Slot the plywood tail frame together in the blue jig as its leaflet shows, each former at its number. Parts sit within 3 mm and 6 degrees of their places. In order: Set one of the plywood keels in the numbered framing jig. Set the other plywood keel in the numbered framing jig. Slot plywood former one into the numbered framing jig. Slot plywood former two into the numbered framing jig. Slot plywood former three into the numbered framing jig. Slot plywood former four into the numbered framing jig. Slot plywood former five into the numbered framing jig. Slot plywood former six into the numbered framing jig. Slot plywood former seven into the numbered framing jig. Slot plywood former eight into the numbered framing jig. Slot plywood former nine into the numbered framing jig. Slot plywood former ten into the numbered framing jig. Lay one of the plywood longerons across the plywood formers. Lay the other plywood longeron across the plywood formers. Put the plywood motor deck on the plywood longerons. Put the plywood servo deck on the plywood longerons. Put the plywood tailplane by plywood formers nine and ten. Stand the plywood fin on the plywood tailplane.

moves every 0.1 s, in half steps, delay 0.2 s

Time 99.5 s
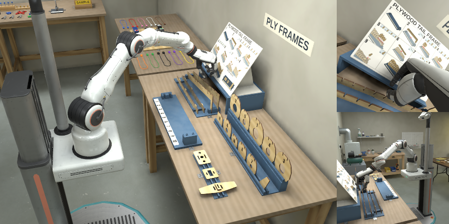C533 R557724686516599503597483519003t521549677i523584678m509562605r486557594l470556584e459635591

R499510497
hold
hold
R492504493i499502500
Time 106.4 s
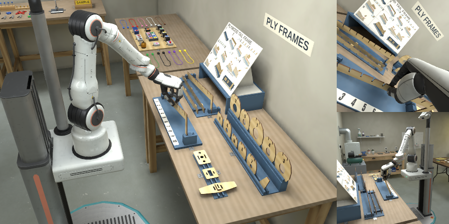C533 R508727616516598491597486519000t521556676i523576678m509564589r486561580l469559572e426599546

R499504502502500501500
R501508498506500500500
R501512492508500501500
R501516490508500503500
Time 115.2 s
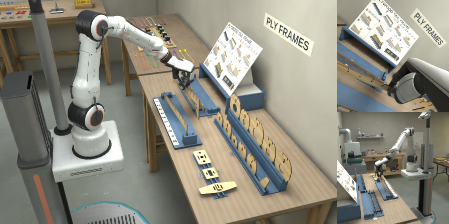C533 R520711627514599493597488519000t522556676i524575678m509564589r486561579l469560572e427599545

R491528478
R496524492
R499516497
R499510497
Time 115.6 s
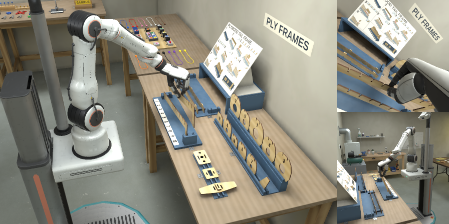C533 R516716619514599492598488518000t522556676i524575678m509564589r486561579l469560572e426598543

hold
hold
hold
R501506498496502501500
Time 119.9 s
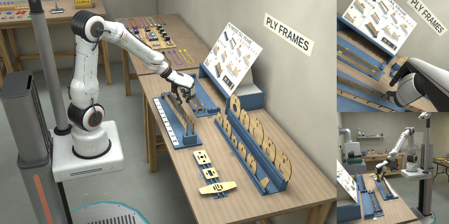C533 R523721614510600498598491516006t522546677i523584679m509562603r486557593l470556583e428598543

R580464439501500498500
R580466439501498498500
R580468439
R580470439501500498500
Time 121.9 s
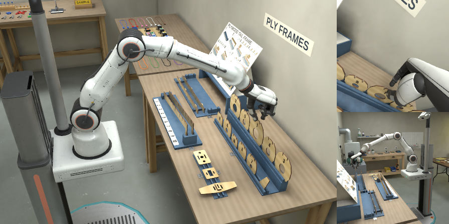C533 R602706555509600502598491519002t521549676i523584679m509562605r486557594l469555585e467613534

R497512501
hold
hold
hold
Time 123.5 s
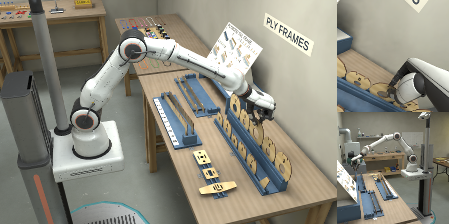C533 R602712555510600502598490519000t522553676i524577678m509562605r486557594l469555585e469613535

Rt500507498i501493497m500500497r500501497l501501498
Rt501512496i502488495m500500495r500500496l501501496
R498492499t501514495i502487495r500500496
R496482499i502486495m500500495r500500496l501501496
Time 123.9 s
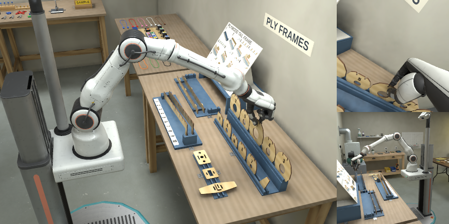C533 R602712555510600502598490519000t521554676i523575678m509562603r486557592l470556584e469613535

R498472499t501513496m500500496r500500496l501501496
R498468499m500500496r500500496
R492462506500496500500m500500496r500501496l500501497
R479454518500492500500m500500496r500501496l500501497
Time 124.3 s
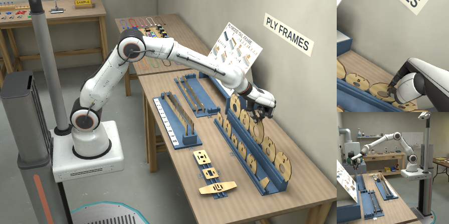C533 R602708555510599502598490519000t521555676i523575678m509562597r486557587l470557578e468613535

R462452538500484500500m500500496r499501496l500501497
R442458558500476500500m500500496r499501497l500501497
R430466569500470500500
R423474575500468500500m500501497r500502498l500501498
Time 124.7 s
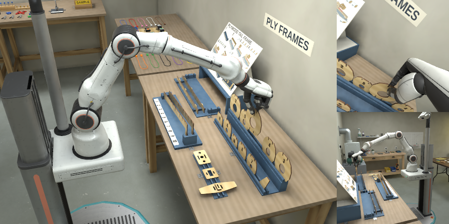C533 R596699561510599503596490527000t521555676i523575678m509563592r486558582l470558574e462609535

R425480576501468503500
R425486576501468503500
R425488576501468503500r499502499
R423490577503468503500
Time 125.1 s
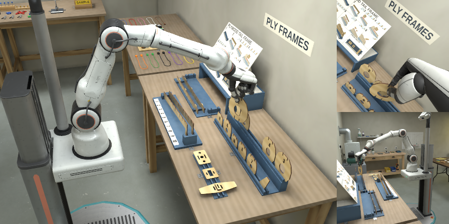C533 R580694578510599504587489549000t521555676i523575678m509564589r486560580l469560572e452604537

R423492577503466503500
R423494575501466503500
R423494575501468503500
R422496579501468503500
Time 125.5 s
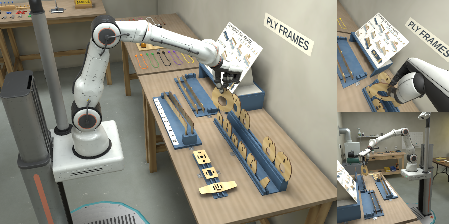C533 R564692595508599506572490569000t521555676i523575678m509564589r485561579l469560572e444601538

R423498577501466503500
R423498577503466503500
R423502577503468503500
R423504577502468501500
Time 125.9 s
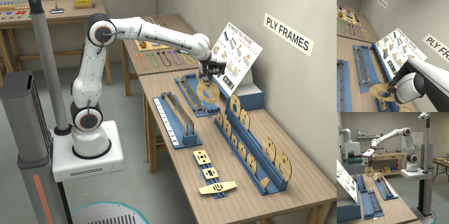C533 R548691613506600507553490584000t521555676i523575678m509564589r485561579l469560572e440600540

R423504577502466501500
R425504578503466503500
R425506576503468503500
R425510578501468503500
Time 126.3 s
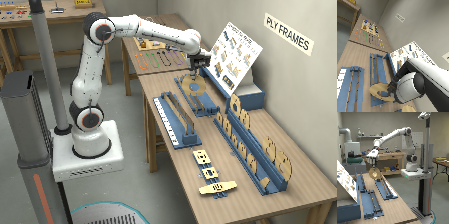C533 R531692630504600509531490595000t521555676i523575678m509564589r485561579l469560572e438600542

R425512576501468503500
R426516574502468501500
R426520574504468501500
R426526574503468503500
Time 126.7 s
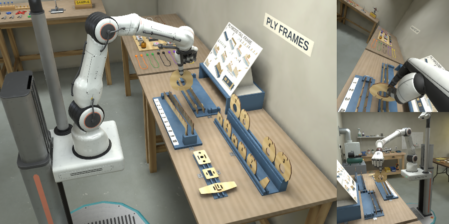C533 R515695647501600509507491599000t521555676i523575678m509564589r485561579l469560572e439601547

R438534563501474503500
R455540544502482501500
R473538524504488501500
R489530507
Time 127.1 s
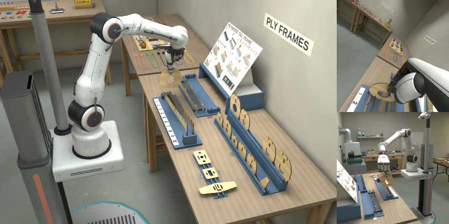C533 R500703664499600509485491598000t521555676i523575678m509564589r485561579l469560572e443605557

R498522499
R501514498
R499508497
hold
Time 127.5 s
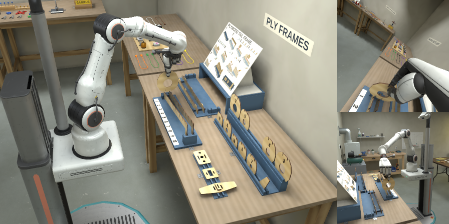C533 R499708665498599510482489598000t521555676i523575678m509564589r485561579l469560572e445606559

R499498497
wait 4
R499498496
hold
hold
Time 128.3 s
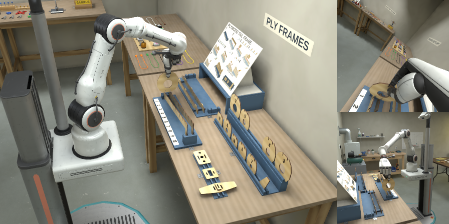C533 R499708665498599511483489598000t521555676i523575678m509564589r485561579l469560572e445606559

hold
R499504497499500497500
R499512497499502497500
R499518497
R499518497
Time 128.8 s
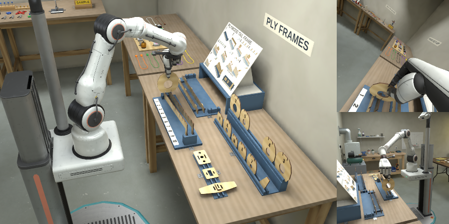C533 R499710665499600510483490598000t521555676i523575678m509564589r485561579l469560572e445606559

R501524498
R499528497
R499528497
R499526497
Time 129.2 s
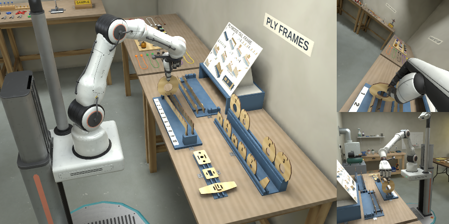C533 R499715665499600510483490598000t521555676i523575678m509564589r485561579l469560572e446607560

R498520499
R498510499
hold
hold
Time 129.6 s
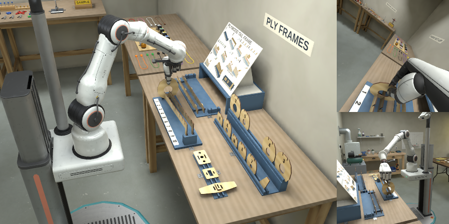C533 R499720665499600510483490598000t521555676i523575678m509564589r485561579l469560572e448609562

hold
Rt501507498i501493498
R499498497t499500500i500499500
Rt500499500i500501500
Rt500499500i500501500
Rt501498500i500502500
Rt501498500i500503500
Rt501495500i499507500m500499506r500498505l501498504
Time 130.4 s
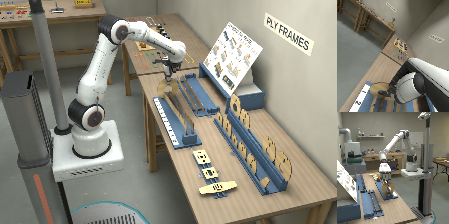C533 R499720665499599510483490598000t520553676i523576678m509564589r485561579l469560572e448609562

Rt500497500l500498504
Rm500499511r500497509l501497508
Rr500499506l500499505
R499492497m500501505r500500505l500500504
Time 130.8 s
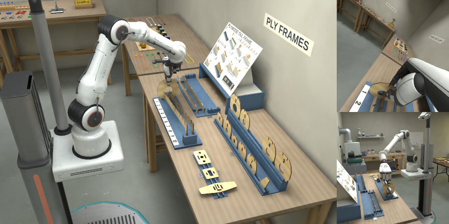C533 R499720665499599510483490598003t521549676i523583678m509562596r486558585l469557577e448609562

R497482497m500500503r500500503l501500502
R497472497m500500503r500500503l501500502
R499468497l501500502
R507462492500504500500m500500502r500499502l500500502
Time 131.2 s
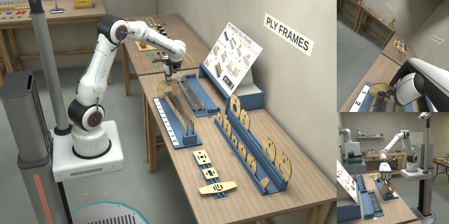C533 R499718665499599510483490598003t521549676i522584678m509562602r486558591l469556582e447608562

R520454484500510500500
R539452473500520500500r500499501l501499501
R558460461500530500500m500500501l501499501
R571468453500536500500
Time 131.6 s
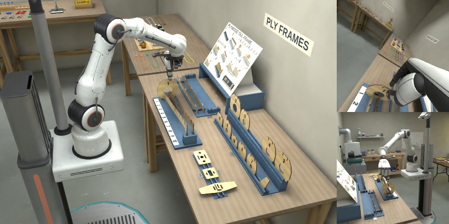C533 R502710663500599510489490599003t521549676i522584678m509562605r486557593l469556584e445606559

R574474451500538500500
R574478451498538499500
R571482453498538499500
R571482453499538497500
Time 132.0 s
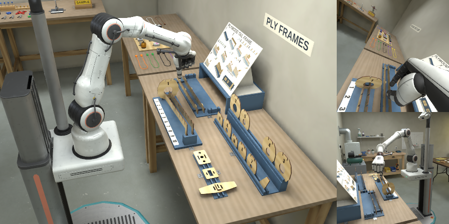C533 R518703653502599510516490598003t521549676i522584678m509562605r486557594l470555584e443604553

R574486451499538497500
R574488451499538497500
R574490451499538497500
R571490453499536497500
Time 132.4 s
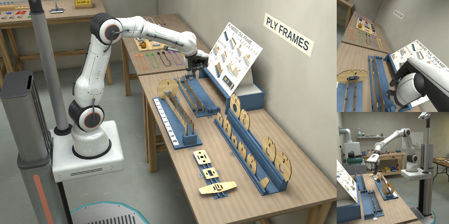C533 R534700643504600509543490590003t521549676i522584678m509562605r486557594l470555584e443603549

R572492451499538497500
R573494453499538497500
R574494451499538497500
R571498453499538497500
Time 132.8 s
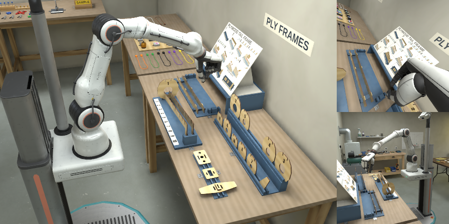C533 R552698631506600507569490571003t521549676i522584678m509562605r486557594l470555584e446604548

R573498453499538497500
R573502453499538497500
R573504453499538497500
R574510451497538497500
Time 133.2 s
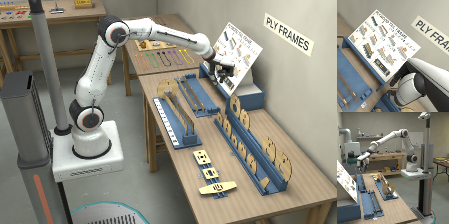C533 R566698623508600506585491552003t521549676i522584678m509562605r486557594l470555584e450605549

R573514453497538497500
R561524460499532497500
R541536472499522497500
R520542484497512497500
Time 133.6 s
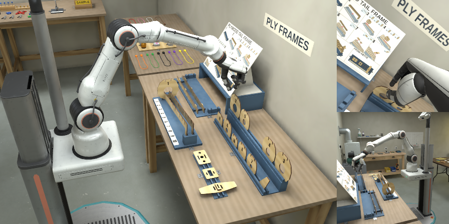C533 R582701613509600503596491526003t521549676i522584678m509562605r486557594l470555584e457609551

R506542494
R498536499
R498530499
R499518497501500498500
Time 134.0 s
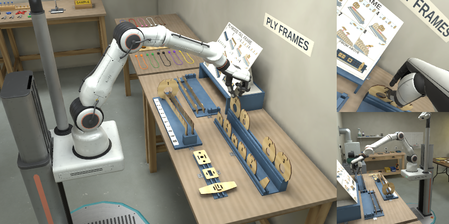C533 R587710610509600502598491519003t521549676i522584678m509562605r486557594l470555585e462613553

hold
hold
hold
hold
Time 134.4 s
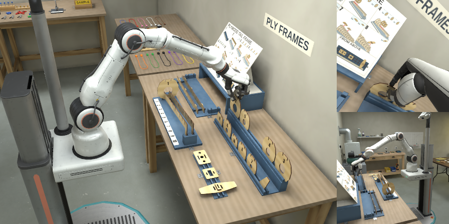C533 R587713610510599502598490519003t521549676i522584678m509562605r486557594l470555584e463614554

Rt501505500i501495500
hold
Rt500505500i500494500
Rt500504500i500494500
Rt500504500
Rt500501500i500497499
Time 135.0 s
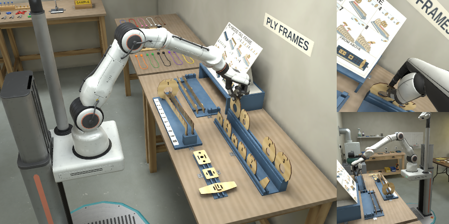C533 R587713610510599502598490519000t521553677i523579679m509562605r486557594l470555584e463614554

Rt500506498i501493497m500500498r500500499l500500499
Rt501511496i502487495m500499495r500500496l501500496
Rt502515494i503485494l501501496
Rm500500495r500500496l501501496
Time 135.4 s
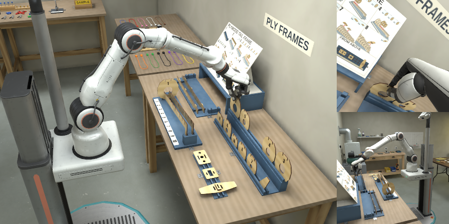C533 R587713610510599502598490519000t521555677i523576679m509562605r486557593l470555584e463614554

R498492499i503485495m500500495r500500496l501501496
R498482499r500501496
R499472497m500500496r500501496l500501497
R499466497m500500496r500501496l500501497
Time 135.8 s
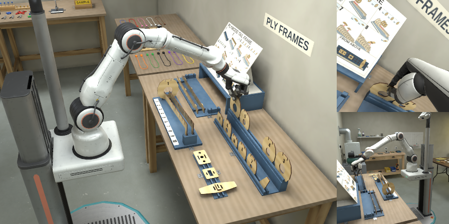C533 R587713610510599502598490519000t522556676i524575678m509562598r486557588l470557579e463614554

R491462501500496500500
R475456511500488500500t501515495m500500496r500501496l500501497
R457458519500478500500
R442466527500470500500m500501497r499502498l500501498
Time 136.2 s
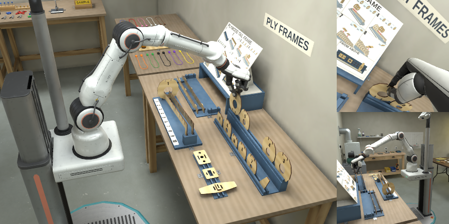C533 R586706610510599502597490520000t522555676i525575678m509562593r486558583l470558575e461612553

R430476531501464503500
R427482534501462503500m500502499r499502499
R429484535502462501500
R426488536502462501500
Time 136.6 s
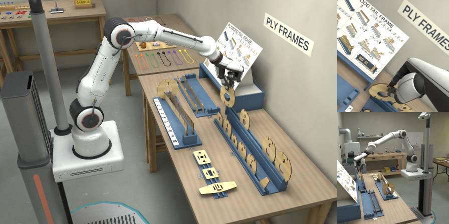C533 R575699616510599503591490540000t522555676i524575678m509563590r486559580l469559573e453607550

R427490534501462503500
R427492534501462503500
R429494535501462503500
R429496535501462503500
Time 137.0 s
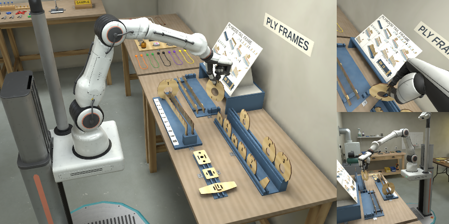C533 R557697625509599506574489567000t522555676i525575678m509564589r485560580l469559572e445603547

R429496535503462503500
R427498534502462505500
R427500534501462504500
R426500536501462503500t502515495r500501499
